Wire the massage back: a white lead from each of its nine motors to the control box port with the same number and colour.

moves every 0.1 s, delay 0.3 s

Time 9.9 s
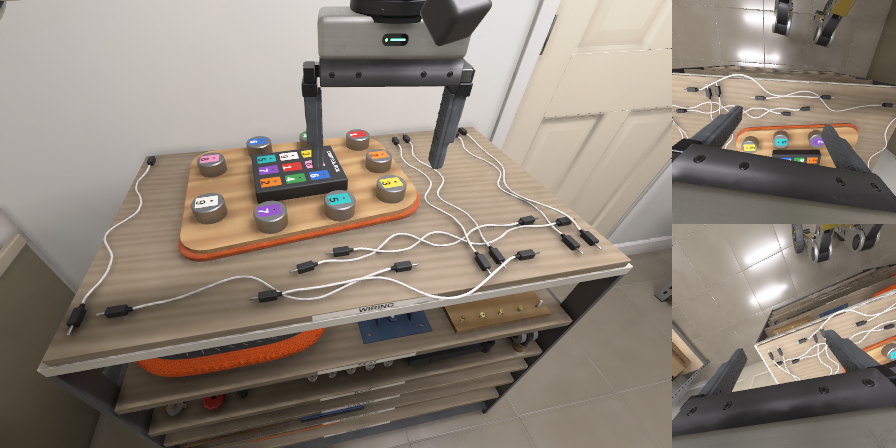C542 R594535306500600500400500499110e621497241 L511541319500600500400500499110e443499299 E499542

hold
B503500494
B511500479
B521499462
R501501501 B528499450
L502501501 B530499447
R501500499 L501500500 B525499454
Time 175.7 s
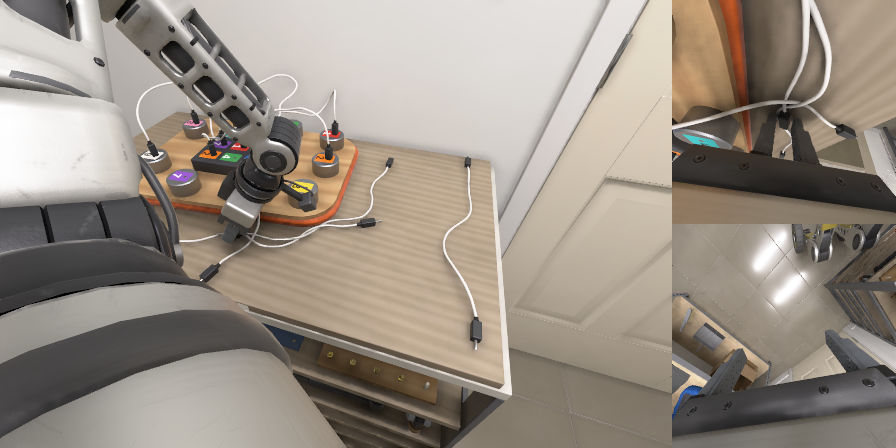C543 R619535206500600500435500576110e587497144 L454598349450586511479500402022e443491333 E549544

hold
L500499501
L501494507
L499489514
L492487517500501500500
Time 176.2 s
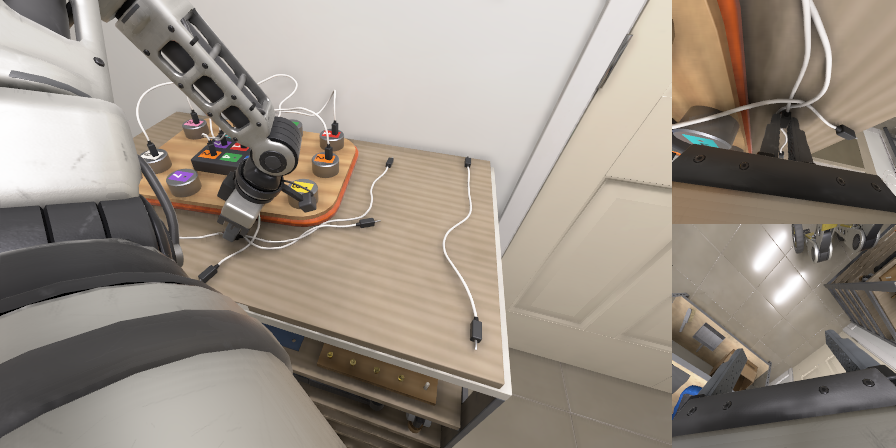C543 R619535206500600500435500576110e587497144 L454598349450586511479500402012e443491333 E549544

L484488517
L477488514500501500500
L471488511
L468488509500501501500e492486483
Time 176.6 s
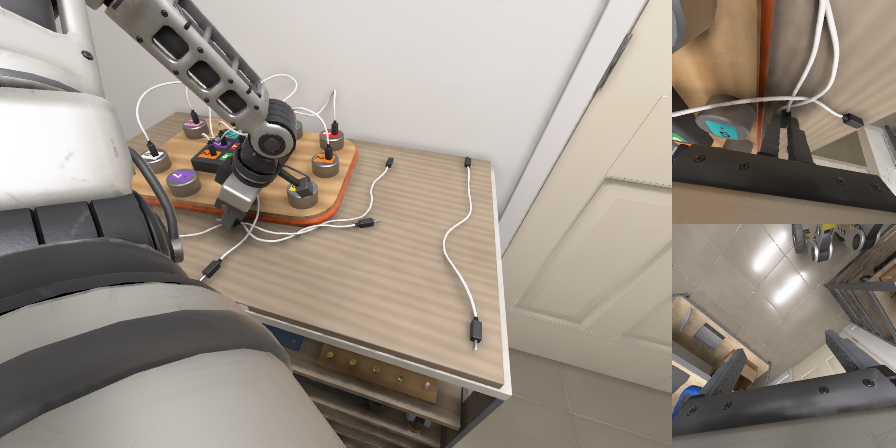C543 R619535206500600500435500576110e587497144 L450593356450586511478500402012e440488329 E549544

L469488508500502501500e494487484
L474489507
L479491506
L487496504
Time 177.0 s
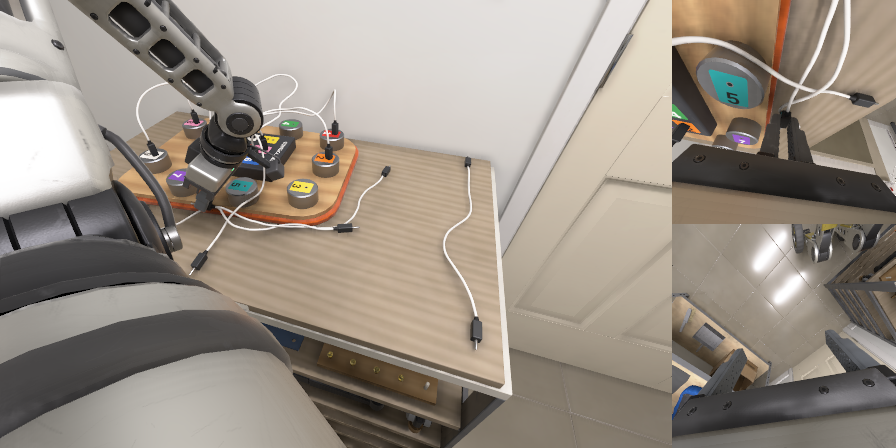C543 R619535206500600500435500576110e587497144 L437588360450586512477500403012e435483322 E549544

hold
L500500500
hold
hold
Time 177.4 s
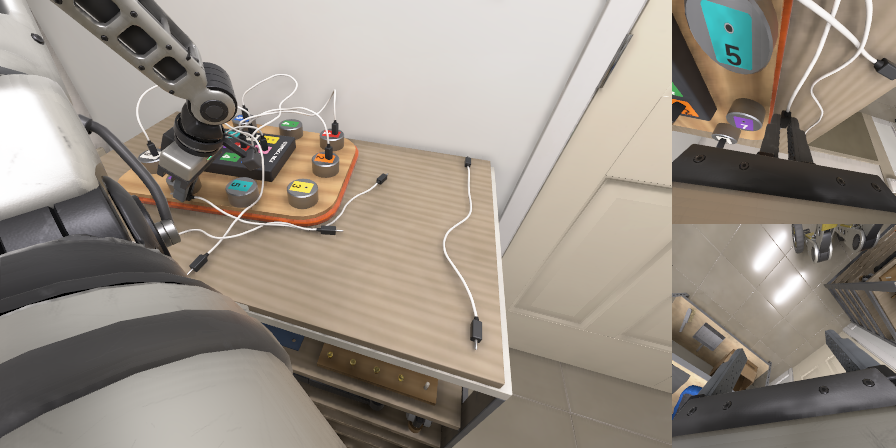C543 R619535206500600500435500576110e587497144 L431586362450586512476500403012e434481320 E549544

hold
L502495500502499491500
L503489500503497481500
L503486499503496476500
L503486500503495476500
L504487500503495476500
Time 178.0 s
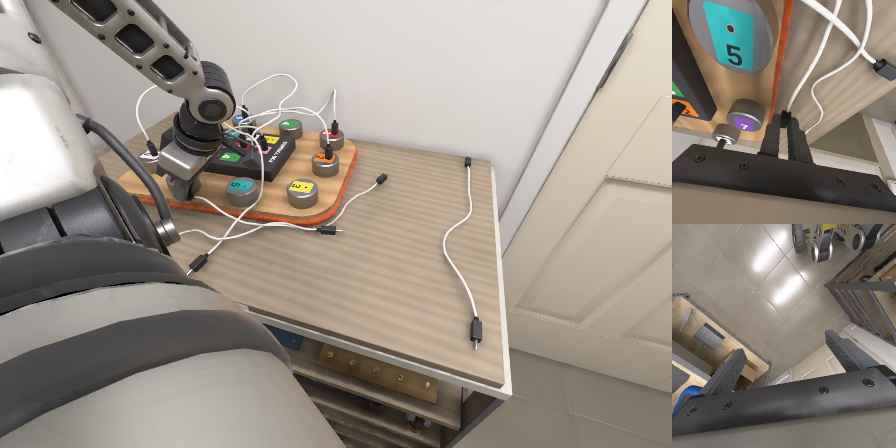C543 R619535206500600500435500576110e587497144 L432584362458590513478504403012e428479313 E549544

L504486500502495475500
L504486500501496475500
L504487500501496476500
L506489500500495476500
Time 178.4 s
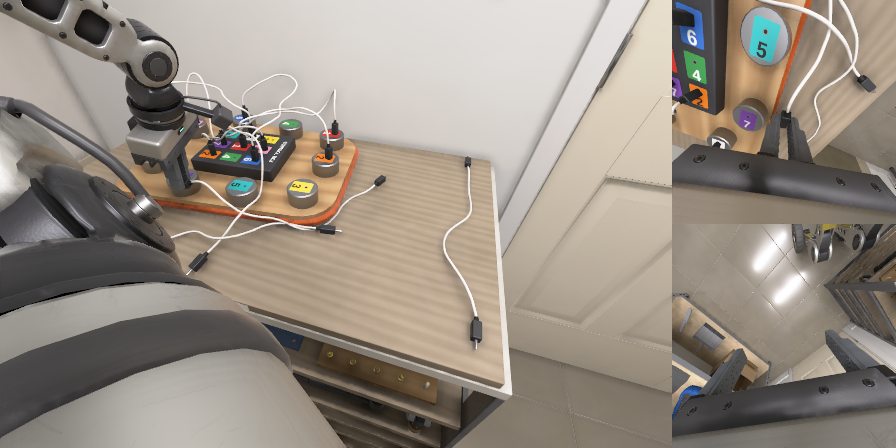C543 R619535206500600500435500576110e587497144 L434578362492598515488514402012e413482298 E549544

L507491500500495475500
L509494500499496475500
L510496499499496475500
L512498499498496476500e482540489
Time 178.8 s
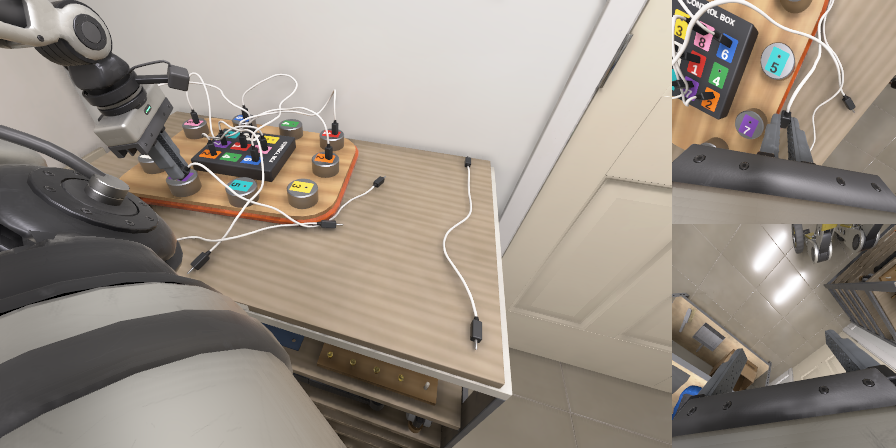C543 R619535206500600500435500576110e587497144 L436573362527595516501517401012e402494288 E549544

L514500499498496476500e484544492
L514501500497497475500e487546493
L514501500497497476500e490550494
L512501500497498479500e494545495
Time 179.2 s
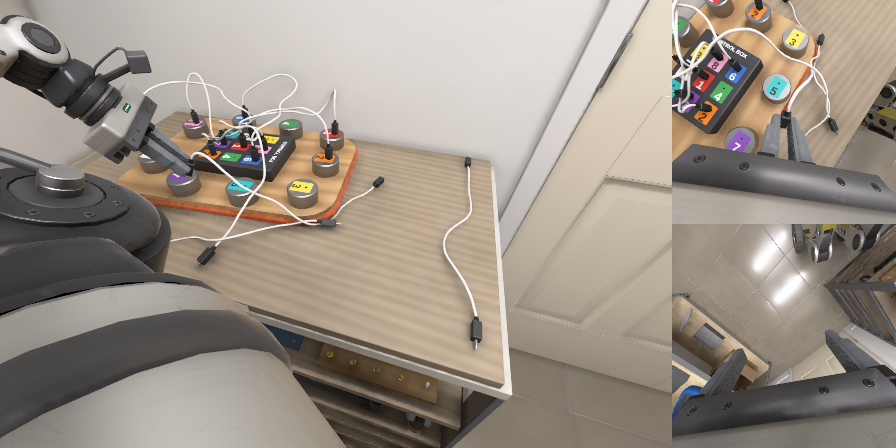C543 R619535206500600500435500576110e587497144 L440571361559579517513512401012e394511283 E549544

L510501499498499484500e498530498
L505500499499500491500
L502499500
hold
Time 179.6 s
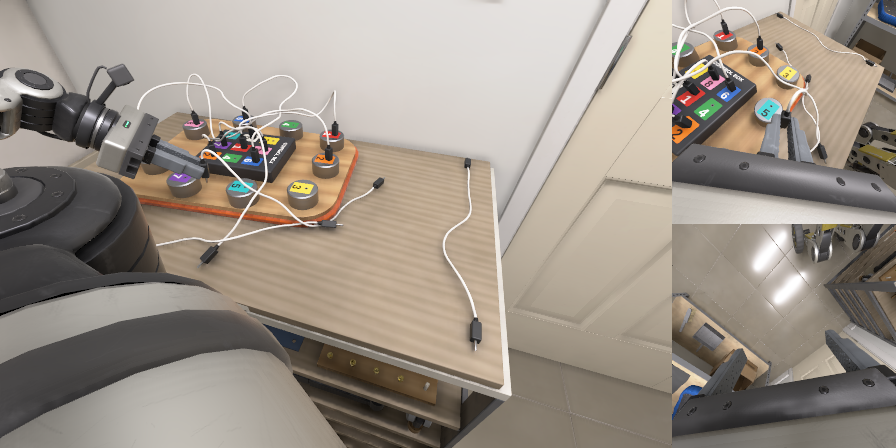C543 R619535206500600500435500576110e587497144 L447572361583554516519501402012e391529282 E549543

hold
hold
L508503507500499500500
L516505515e503509515
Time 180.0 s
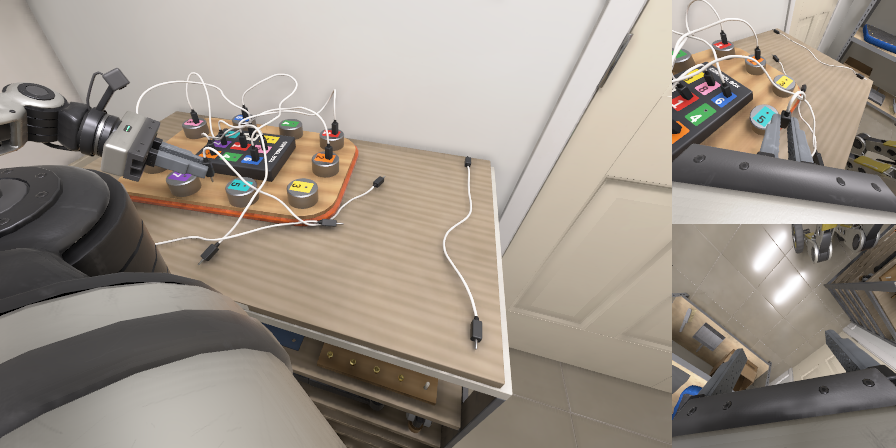C543 R619535206500600500435500576110e587497144 L447572361584552516519500402012e391529282 E549544

L521506519e503513519
L520507519e504510520
L514510513
L507512507
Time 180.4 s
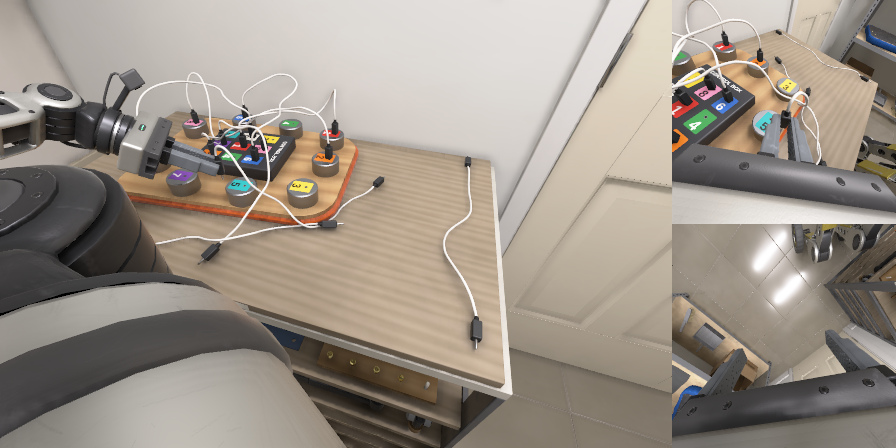C543 R619534206500600500435500576110e587496144 L453573366584552517519500402012e392532287 E549543

L503511502
L501509501
L500508500
L500507500
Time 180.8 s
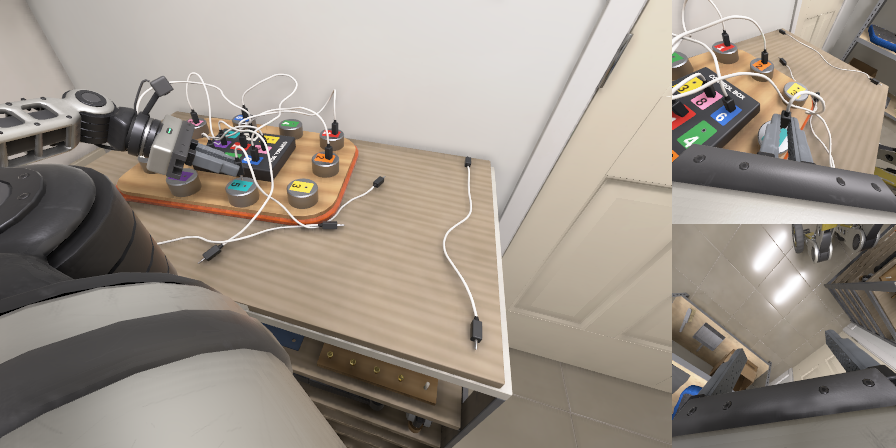C543 R619535206500600500435500576110e587497144 L457578370584552517519500402012e393535292 E549544

L500506500500500501500
L500505500
L500506500
L500505500
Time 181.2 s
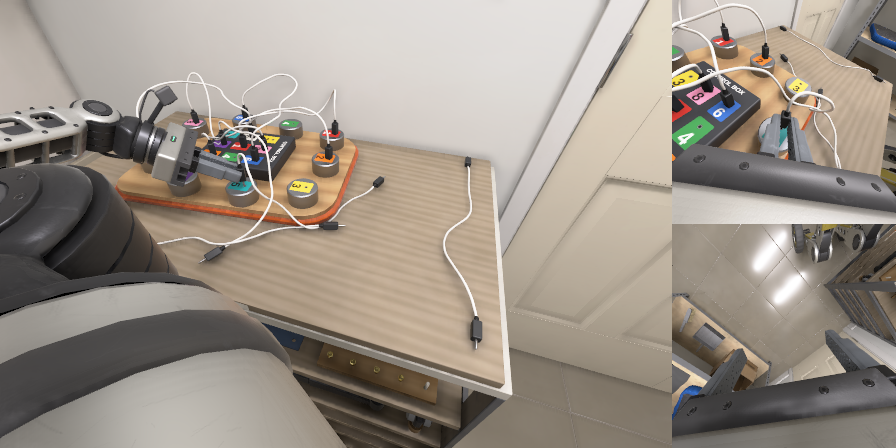C543 R619535206500600500435500576110e587497144 L457581370584552517519500402012e394535293 E549544

L500504500
hold
hold
hold
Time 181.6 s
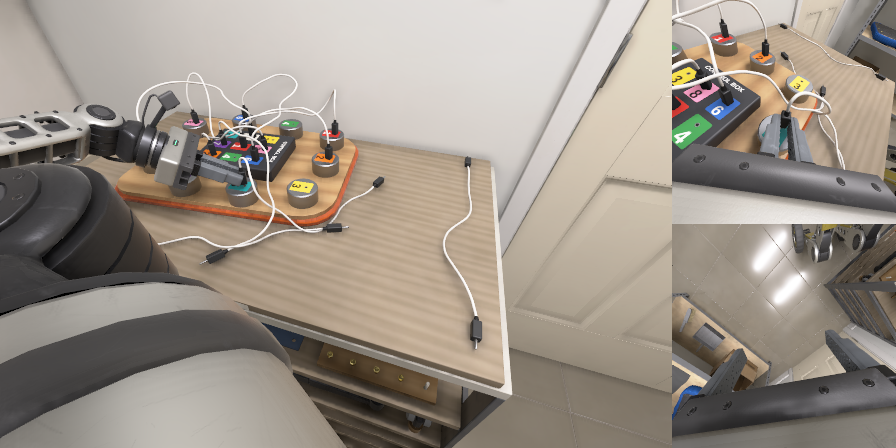C543 R619535206500600500435500576110e587497144 L457582370584552517520500402012e394536293 E549544

L500505500500500502500
L500508500
L500511500499500502500
L501513500499500503500
L501511500499500503500
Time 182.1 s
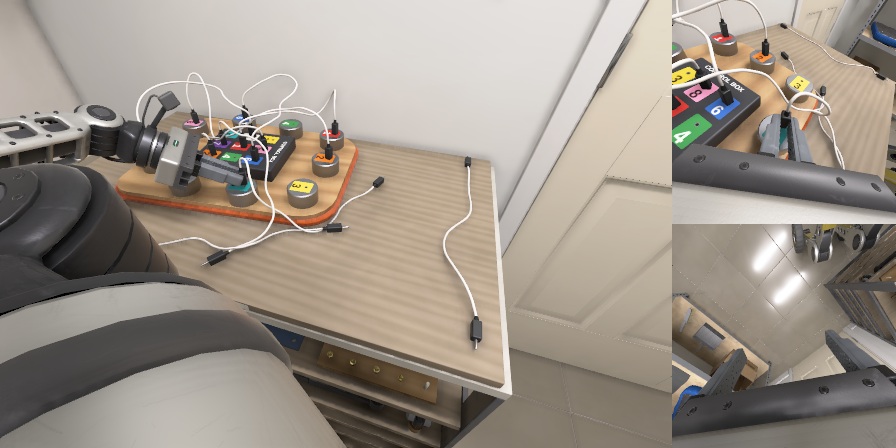C543 R619535206500600500435500576110e587497144 L457583370583553517520501402012e394536293 E549544

hold
L501511500
hold
L502511501
